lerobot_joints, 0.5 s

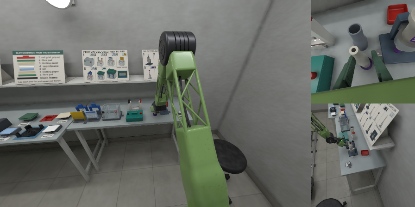R joints -7 35 122 0 -25 0, 888 102 847, 73 9 -68, 12 -99 0, 44. Torso joints 503. Base. Camera 29 185 1448, 85 -9 -52, -11 -99 0
{"j1.pos": -7.0, "j2.pos": 35.4, "j3.pos": 122.1, "j4.pos": -0.1, "j5.pos": -24.8, "j6.pos": 0.3, "grip.pos": 42, "t1.pos": 502.8, "forward.pos": 0.0, "left.pos": 0.0, "turn_left.pos": 0.0}

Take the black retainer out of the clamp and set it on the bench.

{"j1.pos": -6.7, "j2.pos": 29.6, "j3.pos": 109.4, "j4.pos": 0.8, "j5.pos": 13.7, "j6.pos": -0.9, "grip.pos": 34, "t1.pos": 502.7, "forward.pos": 0.2, "left.pos": 0.1, "turn_left.pos": 0.0}
